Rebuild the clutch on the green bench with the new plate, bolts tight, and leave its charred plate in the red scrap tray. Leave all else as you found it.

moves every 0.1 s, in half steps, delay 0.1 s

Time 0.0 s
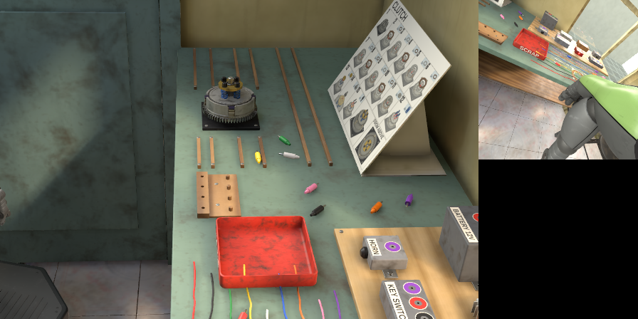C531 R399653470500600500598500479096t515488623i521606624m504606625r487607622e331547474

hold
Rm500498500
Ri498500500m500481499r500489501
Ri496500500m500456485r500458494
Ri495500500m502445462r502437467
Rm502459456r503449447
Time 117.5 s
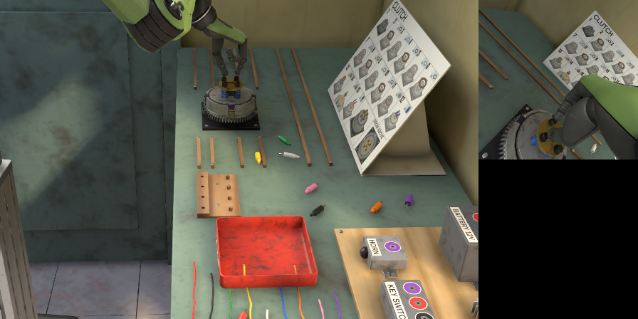C531 R499668638505599491599496513006t515532625i516562626m507543570r490540566e462611563

R517498496518608502500m500500502
R514498495513608498500m500500502
R507502495511610495500m500500502
R502510496509606489500m500500502
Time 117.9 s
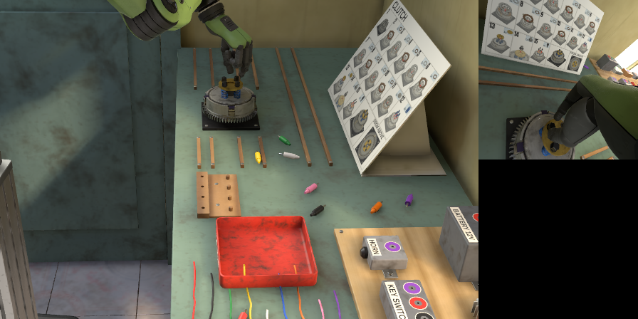C531 R501668638501600501579500439006t515532625i516562626m507543572r490540566e458612580

R498514497508588487500
R498516497507564485500
R498510497505534489500
hold
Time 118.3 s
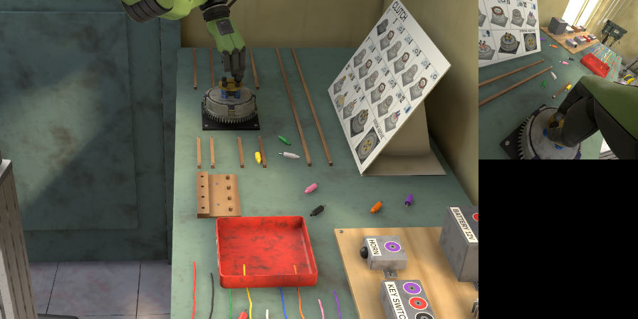C531 R501671638512599503534499406006t515532625i516562626m507543574r490540566e455609595

hold
R501500497500500500500
Rt500501500i500498500
Rt500507498i500493498
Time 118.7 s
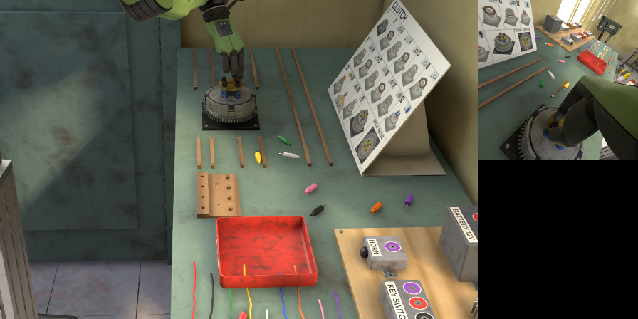C531 R501671637513599504532499405006t515532625i516562626m507543574r490540566e454609596

R500500500498496501500t500503500i500497500
R500500500498488504500t500508498i501493498m500500499r500500499
R502500499497478507500t501513496i502488496m500500497r500500497
R502500499495456511500t501514495i502486495
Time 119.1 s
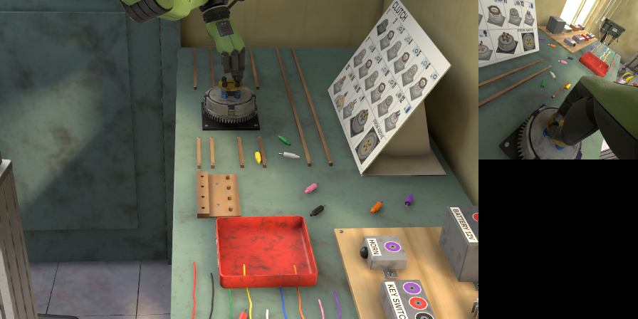C531 R501671638511599503537499407000t515535624i516558625m507543573r490540565e454609595

R504500499495434513500t501512496i502489496m500500497r500500497
R504500499494412512500t501510497i502491497m500500497r500500497
R503500501491400508500t500509497i501493497m500500497
R501500502489394505500t501508498i501494498m500500497r500500497
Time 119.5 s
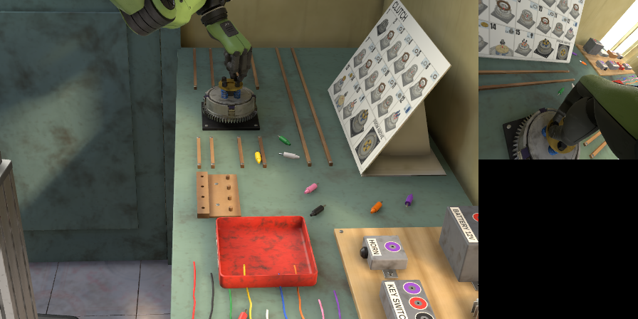C531 R501671637501600502578500437000t515536624i517557625m507543569r490540561e456612585

R502502503484392501500t500506498i500496498m500500497
R499500503479390498500i501496499m500500497r500501497
R496500505474392494500
R496502505470392489500t500510497i501494498m500501498
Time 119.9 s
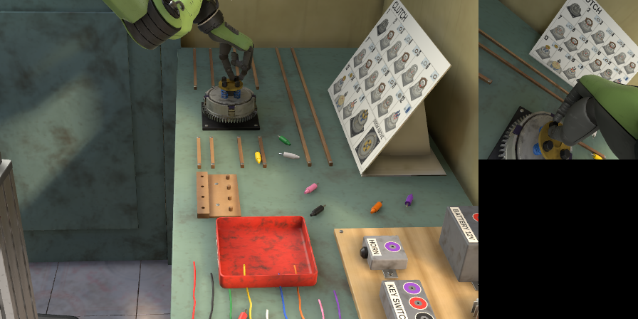C531 R502671638504599489600497509000t516535624i516557625m507543566r490541558e460612569

R493502505467392484500i501492497m500501498r500501499
R492502503468392478500t500509498i501493498
R491504501472394473500m500501498r500501499
R492504498479394470500
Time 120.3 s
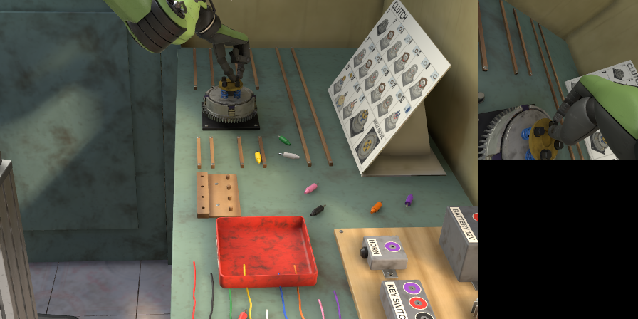C531 R501671638529593479565497576000t516536624i516557625m507545564r490542557e464609558

R494504495488394469500t499507498i500495498
R494504492498400472500t499505498i500496499m500500501
R496504491504412478500t499503498i500498499m500499503r500500502
R499504491507432485500t499502499i500498500m500499504r500499503
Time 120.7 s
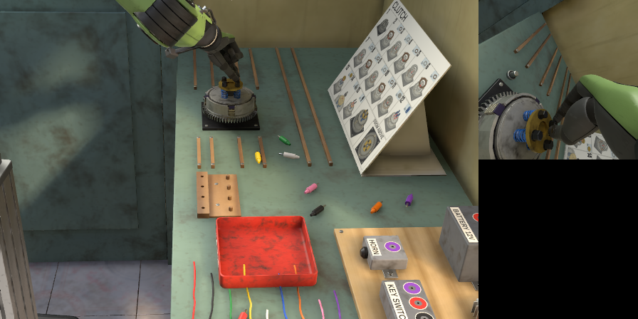C531 R501671638556583505497496600001t516536624i516558625m507545563r490543556e469601546

R500502493509452492500i500498500m500499504r500499504
R501500497505476497500t500506499i501494498
R502502499502492499500t500507498i501493497m499500500r499500500
Rt500506499i501494498m500500498r500500498
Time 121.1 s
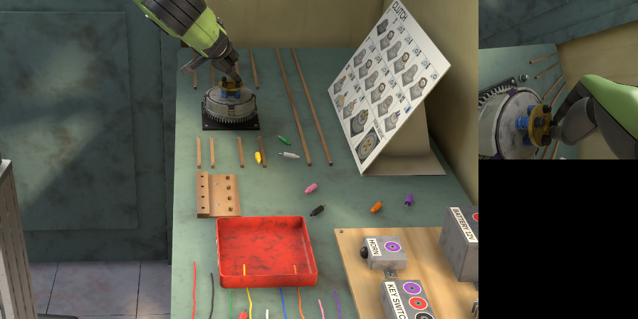C531 R501671637556579525468493595000t515536624i516558625m507544568r490542560e473594542

R500500500t501505499i501496499m500500499r500500499
Rt501504499
Rt500501499i500499499
R501498502498506501500t500499500i500500499m500500501r500500501
R501492504496522505500t500498500i500502500
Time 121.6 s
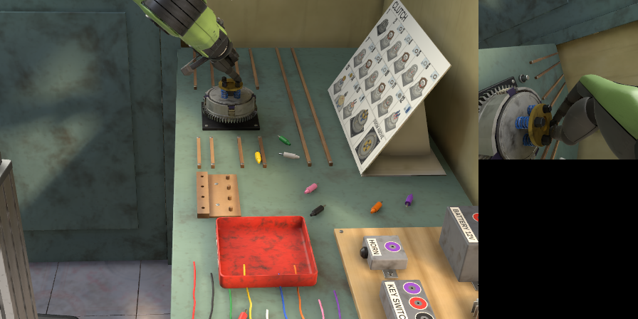C531 R501671637556579525468493594001t515535624i516558625m507544566r490542559e474594542

R500484507494542509500t500498500
R498482508494570516500
R498482508498594521500t500499500i499501500m500500502r500500501
R497486509505606528500t500499500i499502500r500499504
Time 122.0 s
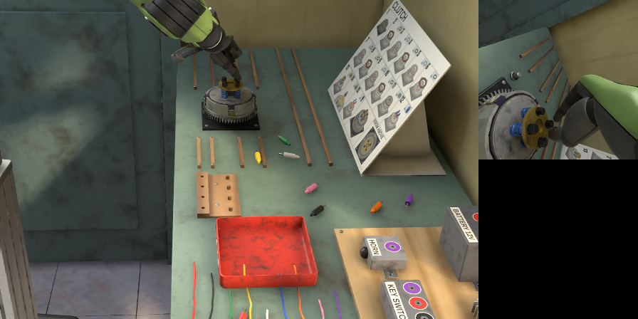C531 R501669638555583506497495600003t515533624i516560625m507544567r490542560e472597545

R497492507514606531500t500499500m500500502r500499505
R497496502524606532500t500499500m499500502r500499504
R498496497531606527500m499500502
R495496493533606523500m500500502r500500501
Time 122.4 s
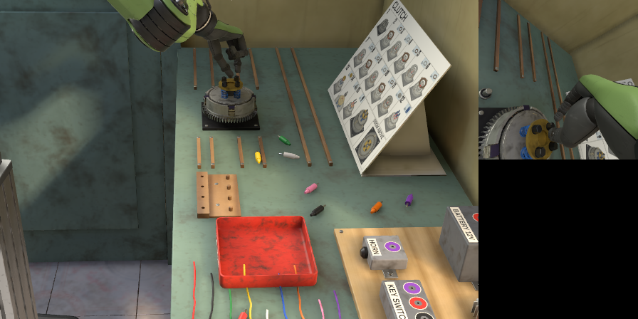C531 R499668638524595481574494567005t515532624i515561625m506544570r490540565e464609558

R493496493534606518500m500500502r500500501
R490496492531606513500m500500502
R491496494526608509500m500500502
R491498494518608505500m500500502
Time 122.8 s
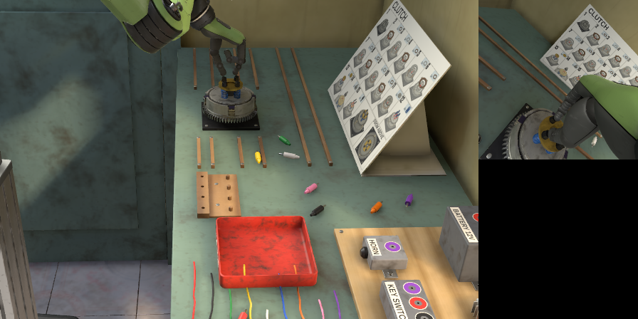C531 R497668637504600493600497506005t515532624i515562625m506544572r490540566e461612565

R491500497511608502500
R491506497508608497500
R493510497504604492500
R495514496507586485500
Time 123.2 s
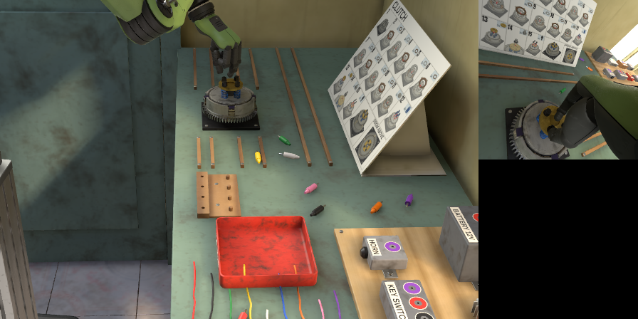C531 R494669637502600503569501428005t515532624i515562625m506544574r490540566e454613586

R495516496509564482500
R497512495508534487500
R499502498504512495500
hold
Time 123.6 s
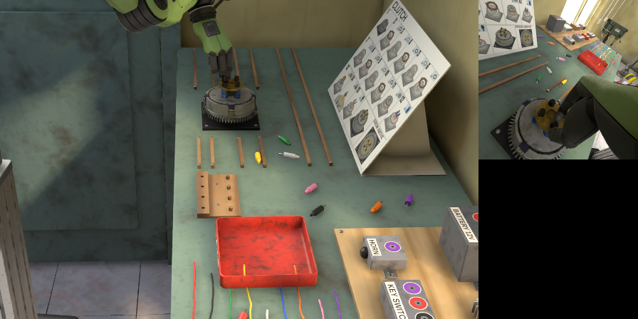C531 R494671637512599505537500407005t515532624i515562625m506544574r490540566e452613591

R500500500
Rt500503500i500497500
Rt501507498i501493498m500500499r500500499
R499500498498496501500t500502500i500498500m500500501r500500501
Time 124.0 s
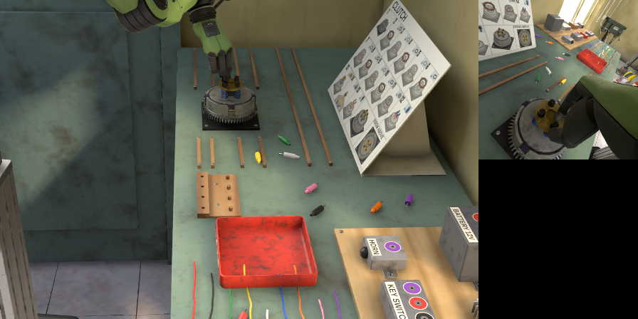C531 R494671637513599505536500407005t515533624i515561625m506544574r490540566e452613591

R500500500496488505500t501507498i501493498m500500499r500500499
R502500499495478511500t502516495i503485495m500500497r500500497
R504500499493456515500t503524490i504478490
R504500499494436516500t502521491i503481491m500500497r500500497
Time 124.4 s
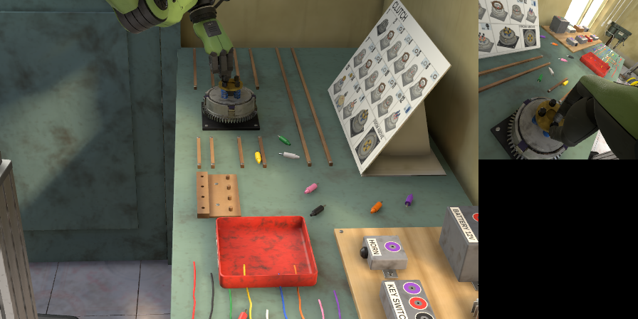C531 R494671637507600503547500412000t515536623i517557625m506544572r490540564e453613589

R504502499496414512500t502519493i502482492m500500497r500500497
R504502499497400507500t501517494i503484493m500500497
R503500501496394501500t500516494i503485494m500500497r500500497
R501500502493392497500t498514495i502487495m500500497r500501497
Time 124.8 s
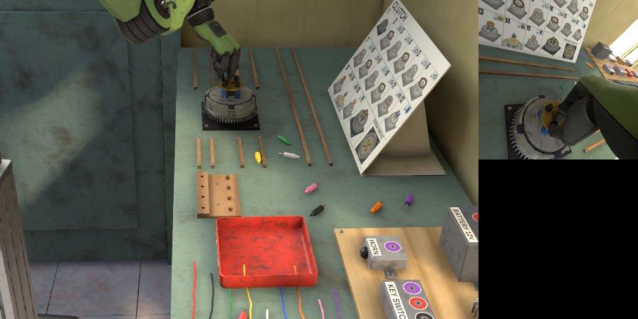C531 R494671637498600502585502448000t517537624i516556624m506544569r490540561e455615577

R501500504485394493500t498513496i501488496m500500497
R499500506480394489500t498512496i501489496m500500497r500501498
R496500505474394487500t498511496i502490496m500500497r500501498
R493502505470394482500t498510497i501492497m500501498
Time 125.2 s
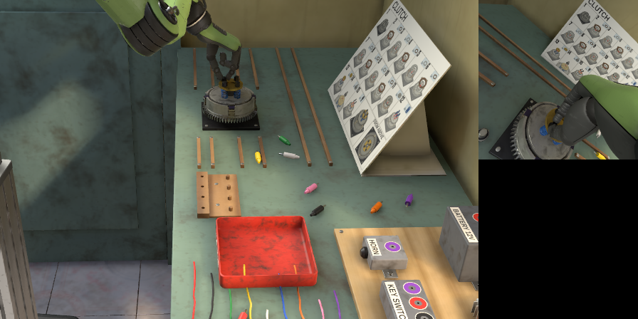C531 R494671637504600492598498521000t517536624i516556625m507544565r490541558e460612562

R493504505470394477500t497508498i501493498m500501498r500501499
R492506503472394471500
R492506498478394469500i501493498
R494506495486396466500t500507497i501495498
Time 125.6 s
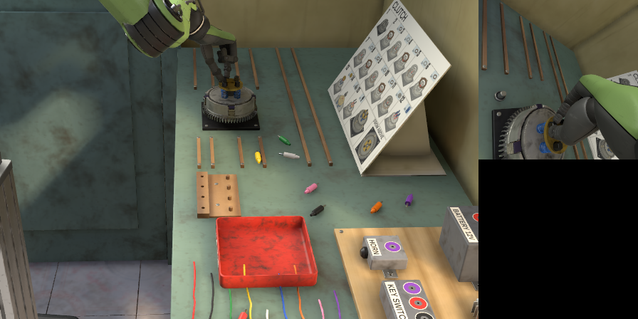C531 R493671638534593485548497588001t515535624i516557625m507545563r490543556e465607550

R496506491496402469500t500505498i500497499m500500501
R496504491502414474500t500503499i500499499m500499502r500500501
R497504492504434481500t500505499i501497499m500499503r500499502
R499504496504454485500t500509497i501492497m500500501r500500501
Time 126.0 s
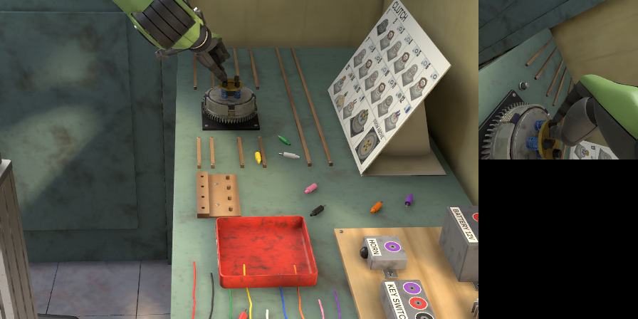C531 R493671637555583513483496599001t515535624i516558625m507545564r490543556e471598542

R501502497503476493500t501511496i502489496
R502500499502492499500m500501498r500501499
R500500500t501512496i502489496
R500500500500500500500t501513496i502488496
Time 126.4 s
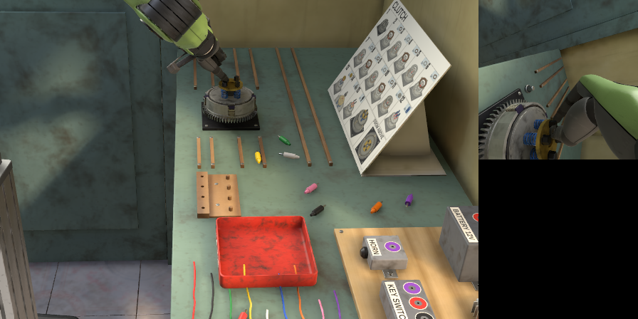C531 R493672637556580523468496595000t515536623i516557625m507545564r490543557e472596541

Rt501510497i502490497
R500500500500502500500t500503499i500497499
R500498500498506501500t500499500i500501500m500500501
R501492504497522507500t500498500i499501500
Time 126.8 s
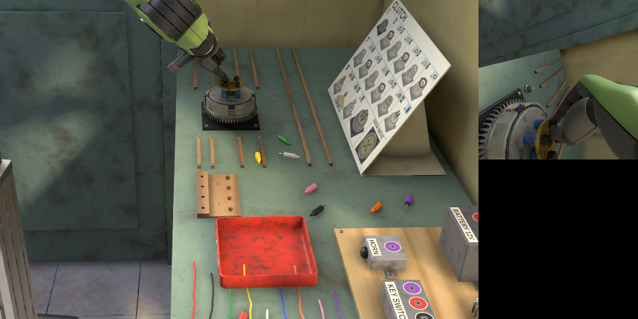C531 R493672637556580522468496595000t515536624i517557625m507545563r490543556e472596541

R502486506497544514500t500499500
R501482509499572523500
R504482509502594528500t500499500i500501500m500500502r500499503
R506486508507606531500t500498500i500502500m500498504r500499505
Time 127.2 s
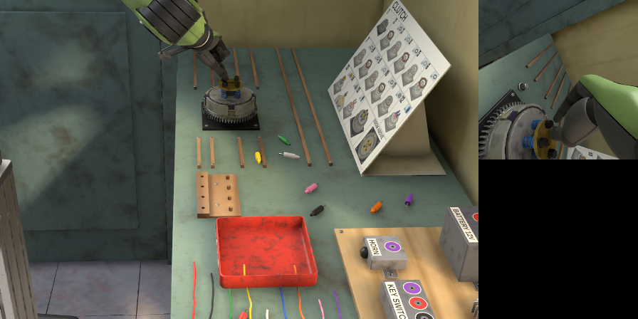C531 R494670637552585505498496600002t515534624i516558625m507545564r490543556e470599543

R506492505516608533500i499503500m500497505r500499505
R508494502524608532500t500498501m499499506r500499505
R510494498531606527500r500499504
R511496495532608522500m500501504r500499504
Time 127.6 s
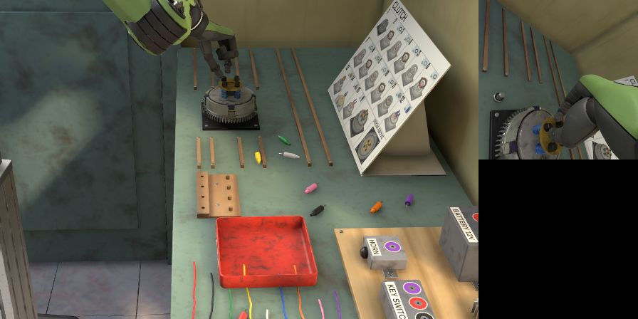C531 R493668638525596484568495573004t514532624i515561625m507543569r490542562e464608554

R508496494531608517500r500499502
R504498495526608513500m500500502
R504498495520610508500
R503498498512610504500m500500501
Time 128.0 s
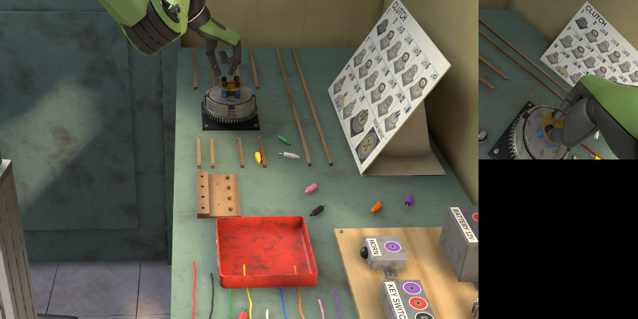C531 R494668637503600496600498503006t514532625i515562625m507544573r490540566e460612564

R501498497506610501500m500500501
R501504497504610495500
R498510497505604489500
R495516496509586482500
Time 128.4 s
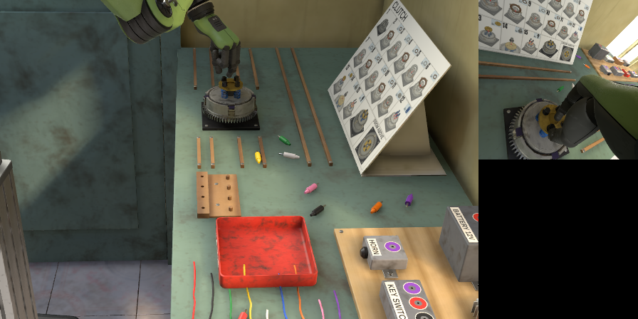C531 R494668637501600502572501431006t514532625i515562625m506543574r490540566e455614583

R495516496512564479500
R499510496509536484500
hold
hold
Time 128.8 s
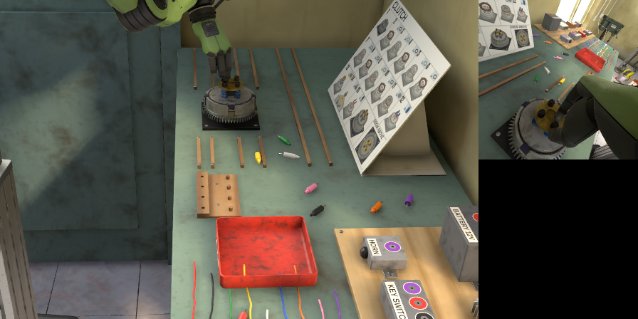C531 R494671637515599505532500405006t514532625i515562625m506543574r490540566e452613591

hold
R497500499t501502499
R497500499498496501500t501510497i501492498m500500499r500500499
R497500499497488507500t500503500i500498500m499500500r500500501
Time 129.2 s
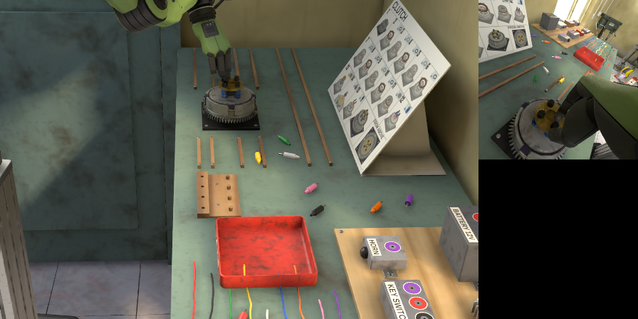C531 R494671637515599505532500405004t515533624i515562625m506543574r490540566e452613591

R503500501495476511500t501506498i501495498m500500499r500500499
R504500499491456516500t502517494i503484494m500500497r500500498
R504500499491434518500t503527487i505475487r500500497
R504500499493414515500t503526488i504477489m500500497r500500497
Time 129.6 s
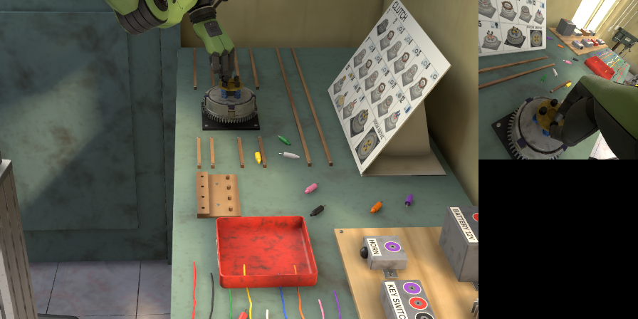C531 R494672637503600503559500419000t515537623i517557624m506543572r490540564e453613587

R504500499497400509500t503525489m500500497r500500497
R502500499497392502500i504479490m500500497r500500497
R501498502493390497500t504523490i502480491m500500497r500500497
R499498503487392495500t504521491i503482492m500500497r500501497
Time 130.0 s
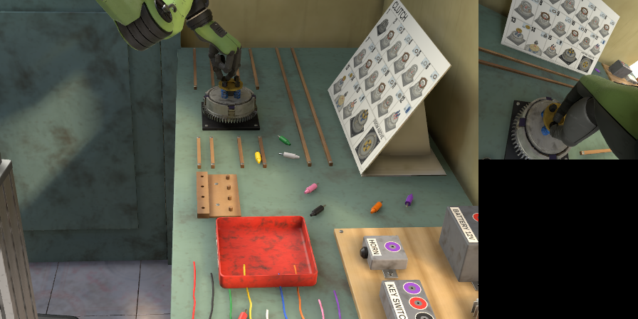C531 R494671637499600500596501471000t515537623i516556624m506544569r490540560e456615573

R498500504480392489500t504520492i502484493m500500497r500501497
R497500507474392487500t506517494i498486494m500500497
R495504506470392482500t506515495i499488496m500500497r500501498
R492508503470394477500t506508498i499496499m500501498
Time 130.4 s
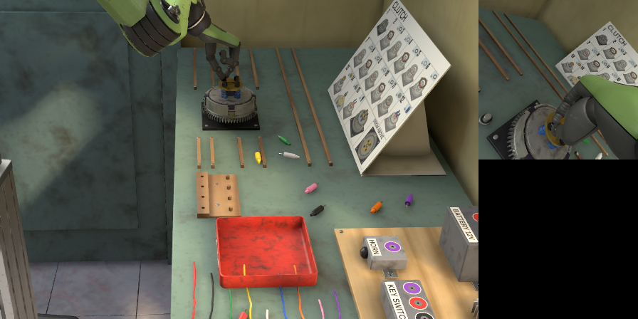C531 R494670637511599487589496546000t514543621i518553623m506544565r490541557e461611559

R493512500471394472500t502505498i500495498r500501500
R495514496477394467500
R495514493484396467500t502503499i500496499r500501500
R498512490494402470500i500498499
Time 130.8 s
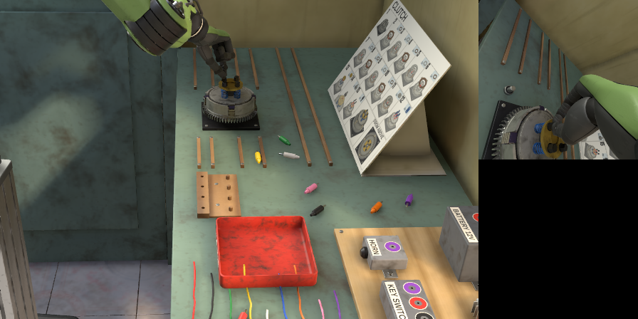C531 R493670638542590490531496595000t513542622i517553623m506545563r490542557e465607550

R500512490501412473500i501497499
R503512491504432481500t502499501i499502501m500500501
R504512492503454486500t502500501i499501501m500500502r500499502
R505510497503476493500m500500503r500499503
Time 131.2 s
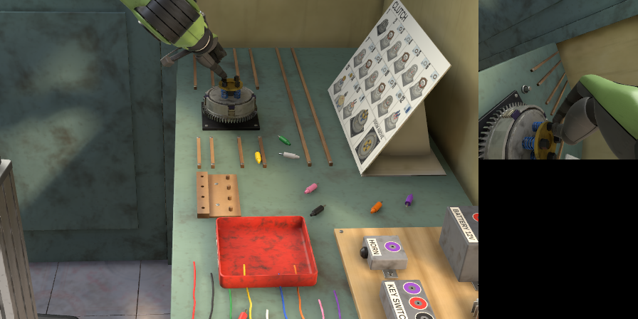C531 R492670637556581519474495597000t513542622i517554624m506545564r490543556e471597542

R506510498i500497499
Rt503503500
Rm500500499r500500499
Rt502502500i500498500
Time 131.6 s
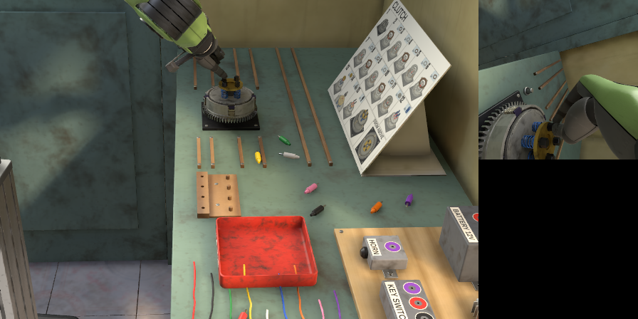C531 R492670637556579524467495594000t512542623i516554624m506545566r490542559e472596541

R507508500498504501500t501500500i500499500m500500499r500500499
R507506500499508503500t500499500i500501500m500500501r500500501
R508500502498524508500t501497500i500502500
R508492504496546515500t501496500i500503500
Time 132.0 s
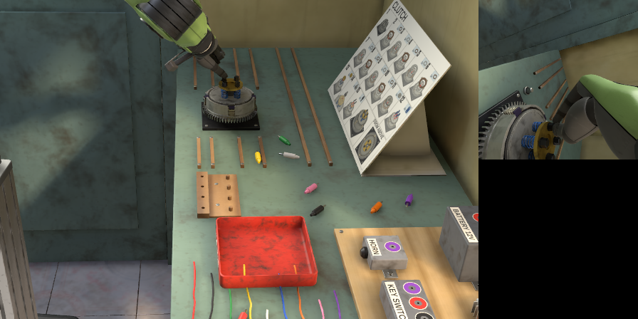C531 R493670637556581519473496596000t512542622i516556624m507545566r490542559e472596541

R507486507499574523500
R506482505502596528500
R506486501507606531500t501496501i499502500m500499503r500499503
R508492497516608533500t502495502i499503501m500499505r500499505
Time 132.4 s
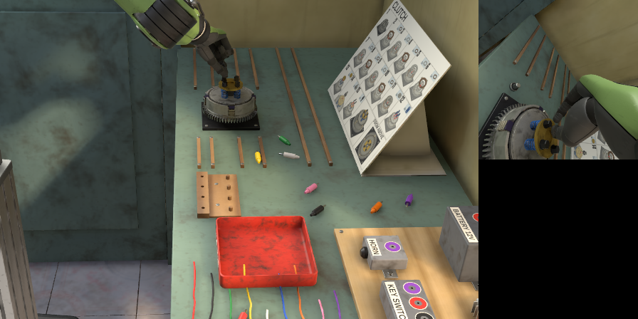C531 R493668637545589492526495597000t513538622i516557624m507545566r490542559e469601545

R512496492523608530500i499504501m500499505r500499505
R513496486527608525500t501497501m500500505
R509494482527608518500t501498500m500500502r500499502
R508496480525608512500m500500502
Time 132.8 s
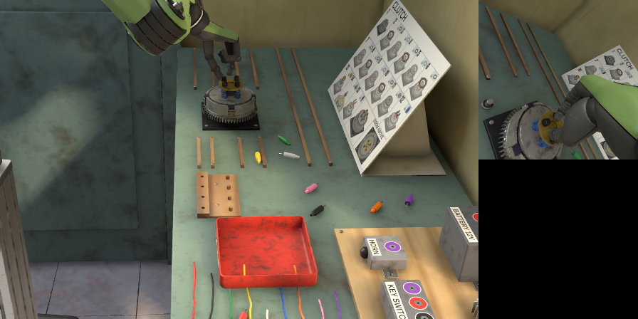C531 R494668635515598485586495550004t514533624i515561625m507543573r490541565e464608554

R506496481523608508500
R504498481521608502500
R502498482521608495500
R500500483520610491500
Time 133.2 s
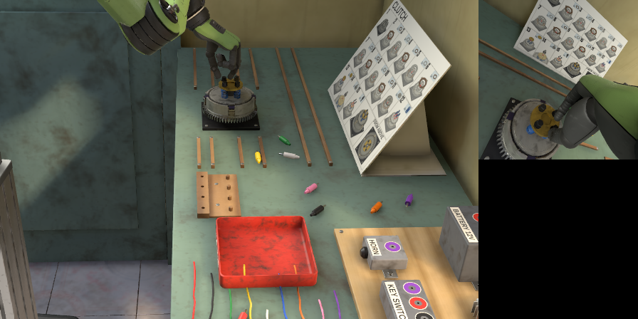C531 R494668631502600496597497474006t515532624i515562625m507543574r490540566e460613564

R498504487523610484500
R496510491526606477500
R495516493526586475500
R494518495525564476500
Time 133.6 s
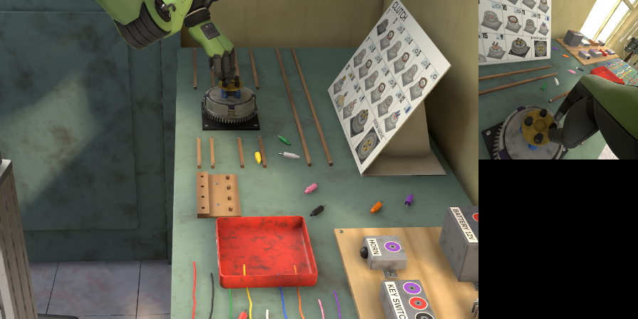C531 R494669630516598508552498414006t515532624i515562625m507543574r490540566e455615576

R498512497516534484500
R499504498
R500500500500502500500
hold
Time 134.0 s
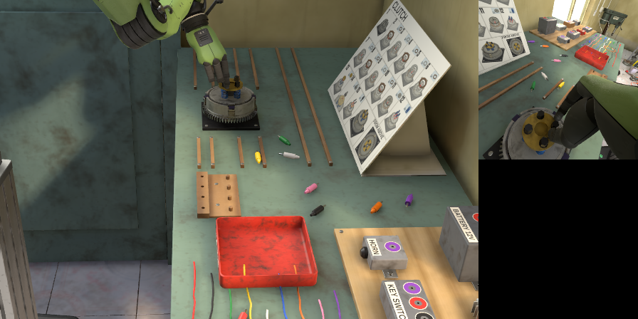C531 R494671629527595512532503405006t515532624i515562625m507543574r490540566e453616578

R500500500500500500500
Rt500503500i500497500
Rt501508498i501493498
R500498500498496501500t501510497i502490497m500500498r500501498
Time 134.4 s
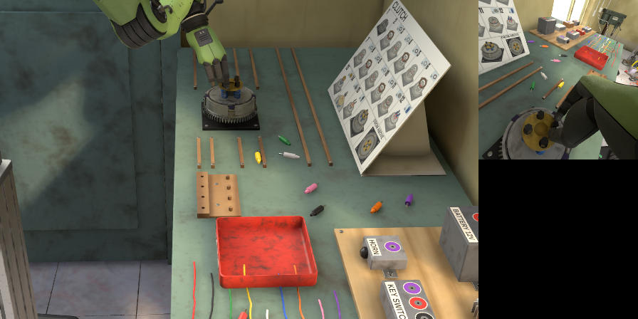C531 R494671629527595512532502405002t515534624i516559625m507543574r490540566e453616578

R501498502495488506500t501510497i502491497m500500497r500500497
R503498501491476511500t501511497i502491497m500500497r500500497
R506498501485456517500t501511497i501490497m500500497r500500497
R506498501479436522500t501512496i501489496m500500497
